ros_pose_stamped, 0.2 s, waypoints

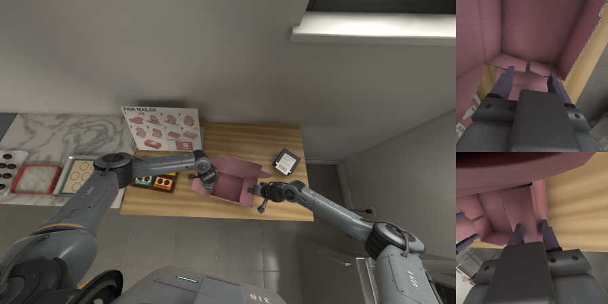R 356 -100 81, 6 38 -92, -3 -92 -39, 39. L 358 136 82, 0 0 -100, -100 0 0, 71. Base. Head 12 69. Camera 215 12 974, 36 8 -93, 21 -98 0
right_pose: {position: {x: 0.3556, y: -0.1004, z: 0.0810}, orientation: {x: -0.980, y: 0.021, z: -0.026, w: 0.196}}
right_gripper: {position: 0.0387}
left_pose: {position: {x: 0.3581, y: 0.1361, z: 0.0820}, orientation: {x: 0.707, y: -0.707, z: 0.002, w: 0.000}}
left_gripper: {position: 0.0707}
base: {forward: 0.0000, left: 0.0000, turn_left: 0.000}
head: {pan: 0.208, tilt: 1.199}

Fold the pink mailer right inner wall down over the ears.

right_pose: {position: {x: 0.3571, y: -0.1003, z: 0.0735}, orientation: {x: -0.990, y: 0.016, z: -0.066, w: 0.126}}
right_gripper: {position: 0.0378}
left_pose: {position: {x: 0.3565, y: 0.1382, z: 0.0733}, orientation: {x: 0.708, y: -0.706, z: -0.002, w: -0.001}}
left_gripper: {position: 0.0717}
base: {forward: -0.0001, left: 0.0001, turn_left: 0.000}
head: {pan: 0.211, tilt: 1.199}
